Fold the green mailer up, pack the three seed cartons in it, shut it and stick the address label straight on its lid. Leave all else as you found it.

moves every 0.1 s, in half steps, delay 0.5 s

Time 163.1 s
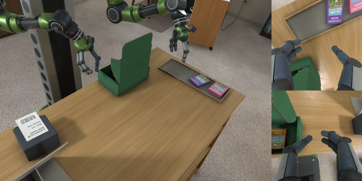C543 R462654443537573443432480429023t500479645i512519646m488520646e347622485 L566650478512599500537496407083t500550645i512450646m488451647e487629539

L540520501500494494500
hold
hold
hold
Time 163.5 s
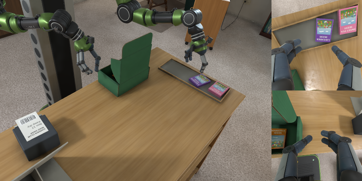C543 R462654443537573443432480429023t500479645i512519646m488520646e346622485 L591662472515598510550501413083t500550645i512450646m488451647e504619528

hold
L494536500500506500500
L490570501500510500500
L489590500500510500500
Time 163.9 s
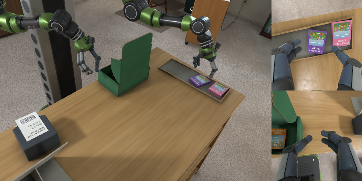C543 R462654443537573443432480429023t500479645i512519646m488520646e346622485 L599665471517598511553500415083t500550645i512450646m488451647e507617526

L493582501
L496562501
L496544501
hold
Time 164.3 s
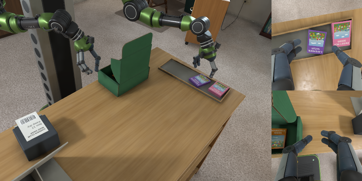C543 R462654443537573443432480429023t500479645i512519646m488520646e346622485 L599666471518598511553500415083t500550645i512450646m488451647e507617526

L497512500
hold
hold
L497508503
